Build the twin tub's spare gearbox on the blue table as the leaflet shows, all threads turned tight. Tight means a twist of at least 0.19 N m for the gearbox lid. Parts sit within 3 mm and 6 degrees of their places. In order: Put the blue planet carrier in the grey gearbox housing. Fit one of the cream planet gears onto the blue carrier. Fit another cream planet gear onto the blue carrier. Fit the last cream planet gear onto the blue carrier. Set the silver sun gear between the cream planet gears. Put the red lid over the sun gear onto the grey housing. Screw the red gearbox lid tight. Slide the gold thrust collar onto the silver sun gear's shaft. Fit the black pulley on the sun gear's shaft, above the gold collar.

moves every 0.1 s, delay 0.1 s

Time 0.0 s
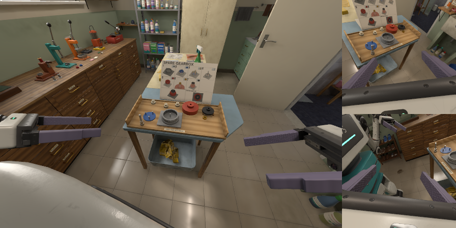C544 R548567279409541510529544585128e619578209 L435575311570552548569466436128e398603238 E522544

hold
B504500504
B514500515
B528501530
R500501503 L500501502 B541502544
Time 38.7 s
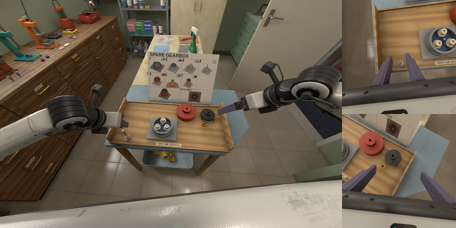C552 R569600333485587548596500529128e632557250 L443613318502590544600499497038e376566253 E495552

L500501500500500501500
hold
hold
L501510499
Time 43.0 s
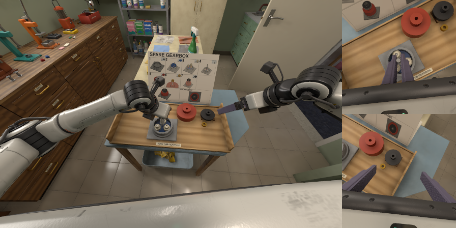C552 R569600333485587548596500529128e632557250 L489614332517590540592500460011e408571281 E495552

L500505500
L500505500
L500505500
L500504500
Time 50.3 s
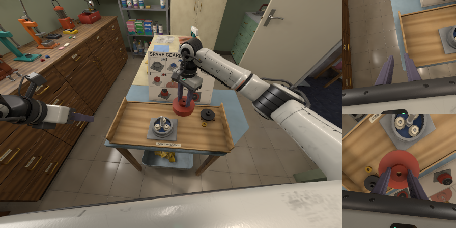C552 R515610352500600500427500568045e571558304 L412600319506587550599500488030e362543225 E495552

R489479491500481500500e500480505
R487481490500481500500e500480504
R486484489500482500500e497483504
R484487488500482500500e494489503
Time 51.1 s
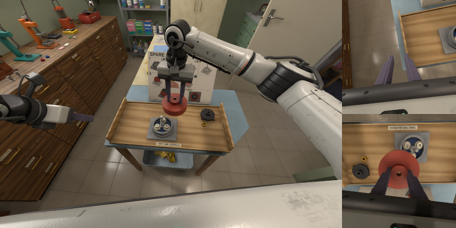C552 R502598341500600500401500517045e567545307 L412599319506587550599500488030e362543225 E495552

R479498483499481500500
R478498483500482501500
R478499483500482501500
R480502484500482500500
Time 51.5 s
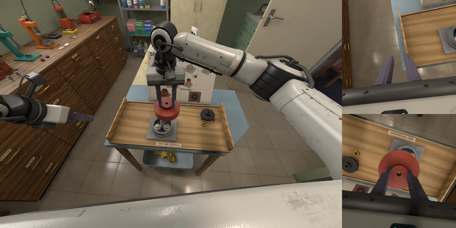C552 R492598334499600500401499488045e562545307 L412599319506587550599500488030e362543225 E495552

R486510489500486500500
R493518494500492500500
R498519498
R499516499500499501500
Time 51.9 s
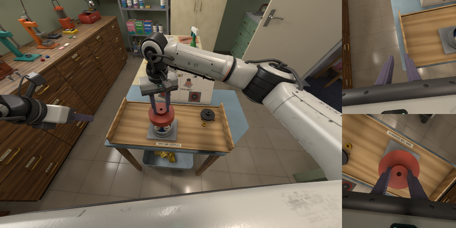C552 R488604330500600500403500474045e559547307 L412600319506587550599500488030e362543225 E495552

R500509500
hold
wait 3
R500500500
hold
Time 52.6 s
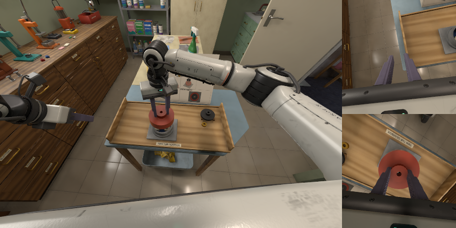C552 R488607330499600500404499473045e559549307 L412600319506587550599500488030e362543225 E495552

R501501500
R501503500
R501505500
R500505500
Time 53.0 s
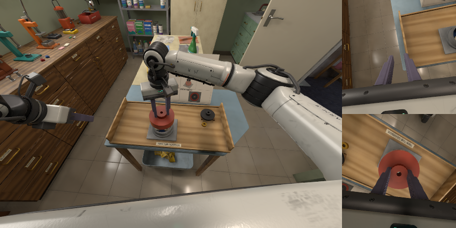C552 R488609331499600500404499473045e560550307 L412600319506587550599500488030e362543225 E495552

R500505500
R500505500
R500505500
R500499500
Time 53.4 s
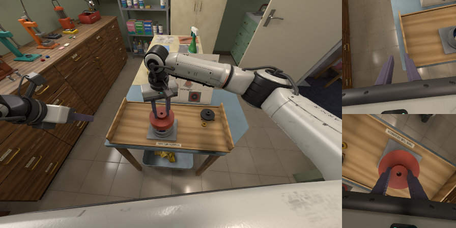C552 R488610331499600500404499473045e560550307 L412599319506587550599500488030e362543225 E495552

hold
hold
R500499499
hold
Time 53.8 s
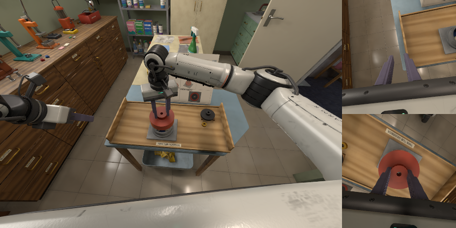C552 R488610331499600500404499473045e560550307 L412600319506587550599500488030e362543225 E495552

hold
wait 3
R500501499
R500503499
R500505500500500499500
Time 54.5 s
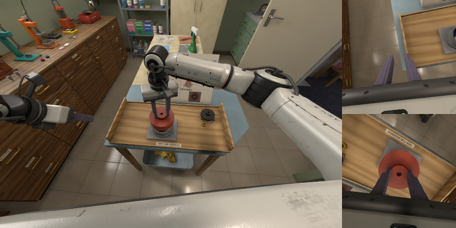C552 R488611330499600500404499473045e560551307 L412599319506587550599500488030e362543225 E495552

R500505500
R500504500
R500504500
R500505500
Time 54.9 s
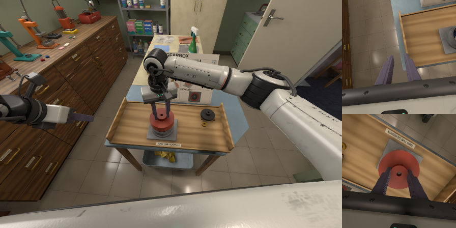C552 R488613330500600500404500473045e559551306 L412599319506587550599500488030e362543225 E495552

R500505500
R500504500
R500504500
R500504500
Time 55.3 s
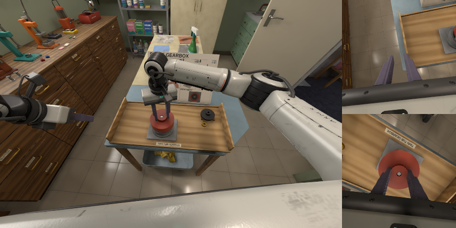C552 R488615330500600500404500473045e559552306 L412600319506587550599500488030e362543225 E495552

R500504500
R500504500
R500505500
R500505499
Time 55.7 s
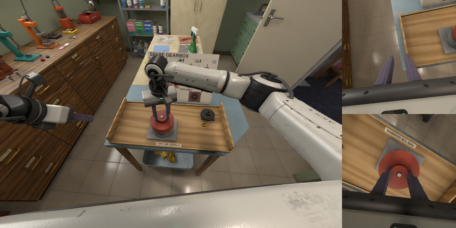C552 R488618331500600500404500473045e559554306 L412600319506587550599500488030e362543225 E495552

R500504499
R501504500
R501505500
R500505500
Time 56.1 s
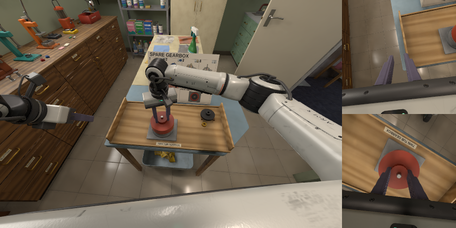C552 R488620330500600500404500473045e560555306 L412600319506587550599500488030e362543225 E495552

R500504500
R500504500
R500505500
R500503500
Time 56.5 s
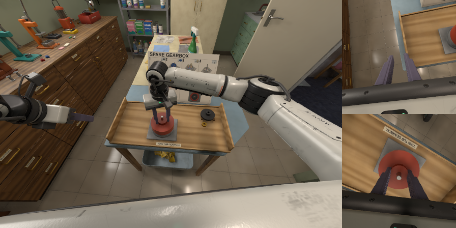C552 R488622331500600500404500473045e559556305 L412600319506587550599500488030e363543225 E495552

R500499500500500500500
R501499500
hold
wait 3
R501499499500502500500
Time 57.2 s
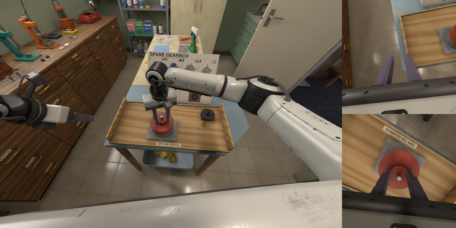C552 R488622331500600500404500473044e559555305 L412600319506587550599500488030e363543225 E495552

R501499499500518500500
R501500499500536500500
R502500499500545500500
R502500499500547500500
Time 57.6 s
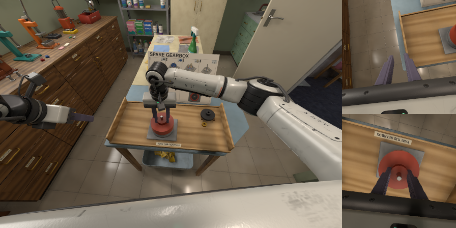C552 R488622331500600500402500517044e559557305 L412600319506587550599500488030e363543225 E495552

R502500499500547500500
R502500499500546500500
R502500499500546500500
R502500499500547500500
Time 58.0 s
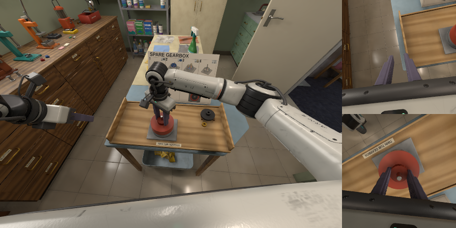C553 R488622331500600500436500577044e559559304 L412600319506587550599500488030e363543225 E495552

R502500499500547500500
R502500499500547500500
R502500499500547500500
R502500499500547500500
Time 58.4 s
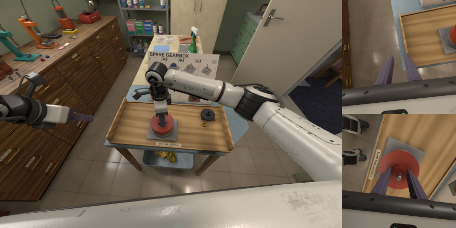C553 R488622331500600501501499600044e558562303 L412600319506587550599500488030e363543225 E495552

R502500499500547500500
R502500499500547500500
R502500499500547500500
R502500499500547500500
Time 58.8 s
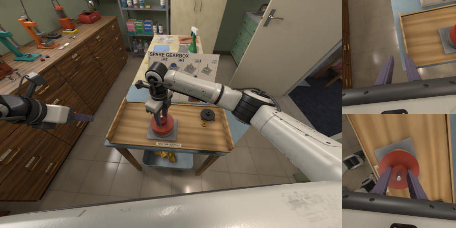C553 R488622331500600501566499575044e557564302 L412600319506587550599500488030e363543225 E495552

R502500499500547500500
R502500499500547500500
R502499499500547500500
R502499498500547500500
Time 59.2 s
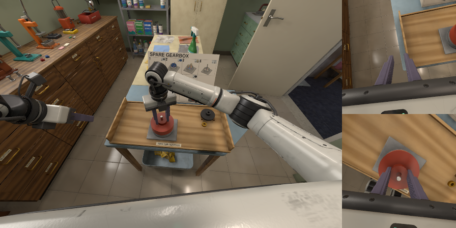C553 R488622331501600500599499515044e556568301 L412600319506587550599500488030e363543225 E495552

R502499498500546500500
R502499498499546500500
R502500498499547500500
R502500499499547500500
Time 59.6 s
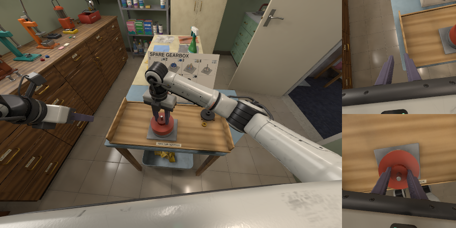C553 R488622331501600500585500448044e554571299 L412600319506587550599500488030e363543225 E495552

R502499499500547500500
R502499499500547500500
R502500499500547500500
R501499499500547500500
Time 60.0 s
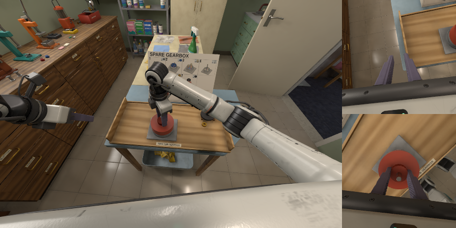C553 R488623331500600500531500405044e552575297 L412600319506587550599500488030e363543225 E495552

R501500499500540500520
R501500499500521500500
R502500499500506500500
hold
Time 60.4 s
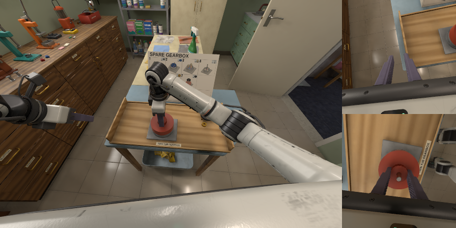C552 R489623330501600500495500400059e551577295 L412600319506587550599500488030e363543225 E495552

R500499500
R499499500
R499498500500493500500
R500499500500475500500
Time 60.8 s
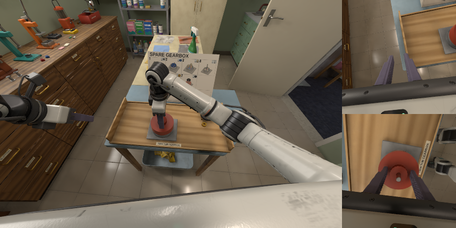C552 R488622330500600500499500400064e551577296 L412600319506587550599500488030e362543225 E495552

R500499500500459500500
R500500500500453500500
R500500500500453500500
R501500500499454500500
